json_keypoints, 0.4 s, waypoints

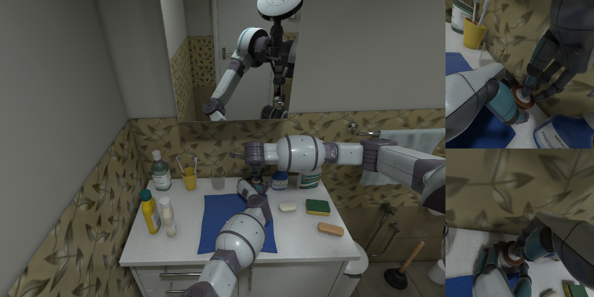R 676 -400 77, 2 -2 -100, 30 -95 3, 3, tips 21 50 154, 30 66 155, 6 81 154. L 679 -394 30, 18 -87 -46, -98 -20 0, 56, tips 21 -19 153, 29 -94 155, 6 -97 155. Camera 170 313 831, 59 -58 -56, -71 -70 -3
{"right": {"points": [673.5, -397.6, 197.2, 672.2, -389.5, 76.9, 679.1, -411.3, 77.6], "thumb": [21.2, 50.0, 153.6], "index": [30.1, 65.9, 155.2], "middle": [6.2, 80.7, 154.4]}, "left": {"points": [657.9, -290.1, 85.0, 642.1, -402.0, 29.6, 716.4, -386.7, 29.5], "thumb": [21.2, -19.3, 153.3], "index": [29.5, -94.4, 154.8], "middle": [5.9, -96.6, 155.1]}}

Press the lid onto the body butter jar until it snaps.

{"right": {"points": [672.3, -399.1, 182.8, 671.4, -392.3, 62.6, 677.8, -411.9, 63.2], "thumb": [21.5, 51.2, 153.3], "index": [29.9, 64.3, 154.2], "middle": [6.2, 72.6, 154.5]}, "left": {"points": [658.0, -289.4, 84.5, 649.6, -399.8, 29.1, 709.1, -387.6, 29.1], "thumb": [22.1, -30.1, 152.1], "index": [29.2, -87.5, 153.9], "middle": [6.1, -93.2, 153.9]}}
